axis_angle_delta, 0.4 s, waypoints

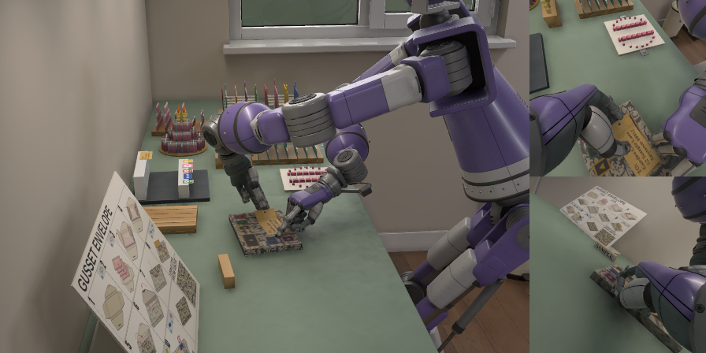R 377 201 -2, 28 29 -92, 66 63 40, 0, tips 33 78 94, 29 110 121, 5 40 64, -10 38 59. L 468 162 53, -52 33 -79, -22 84 49, 40, tips 15 -20 124, 24 -74 125, 6 -75 125, -10 -40 66. Base. Camera 132 1612 730, 21 -90 -37, -98 -22 -1

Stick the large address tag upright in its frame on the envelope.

right position: 0.1 -0.6 -1.6; rotation: -0.81 0.54 -0.24 3.7; thumb: 0.0 0.0 0.1; index: -0.6 -3.0 0.5; middle: 0.0 0.0 0.0; ring: 0.0 0.0 0.0
left position: -0.1 0.3 -0.1; rotation: 0.38 -0.08 0.92 4.9; gripper: 3.7; thumb: 0.1 0.0 0.0; index: -0.1 0.5 -0.1; middle: 0.0 0.0 0.0; ring: 0.0 -0.1 0.0
base: 0.0 0.0 0.0
